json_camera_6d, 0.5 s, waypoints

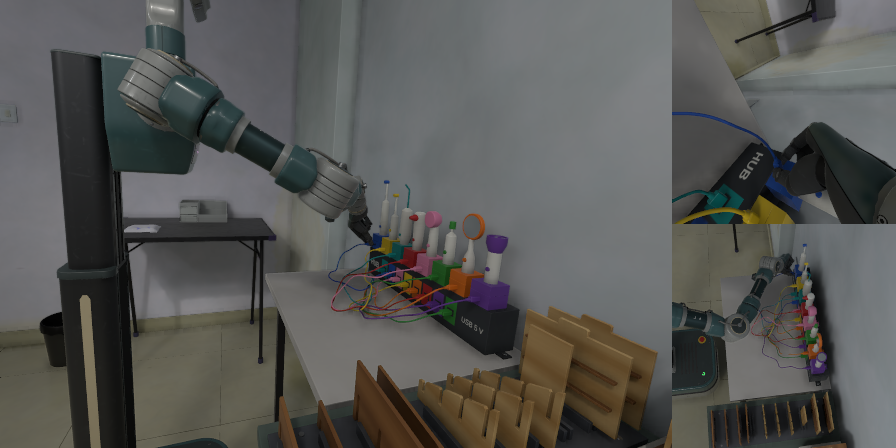R 114 60 1084, 59 78 20, -35 2 94, 0, tips 17 39 124, 16 59 126, 7 45 62, -10 43 56, -22 42 51. Base. Camera 355, 6 -98 -17
{"arm": {"position": [0.114, 0.060, 1.084], "rotation": [-0.727, 0.623, -0.287, -0.349, 0.025, 0.937], "gripper": 0.000, "thumb": [0.017, 0.039, 0.124], "index": [0.016, 0.059, 0.126], "middle": [0.007, 0.045, 0.062], "ring": [-0.010, 0.043, 0.056], "little": [-0.022, 0.042, 0.051]}, "base": [0.000, 0.000, 0.000]}

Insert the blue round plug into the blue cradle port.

{"arm": {"position": [0.126, 0.060, 1.083], "rotation": [-0.656, 0.701, -0.280, -0.368, 0.027, 0.930], "gripper": 0.000, "thumb": [0.019, 0.066, 0.111], "index": [0.021, 0.029, 0.111], "middle": [0.007, 0.045, 0.062], "ring": [-0.011, 0.043, 0.056], "little": [-0.021, 0.042, 0.051]}, "base": [0.000, 0.000, 0.000]}
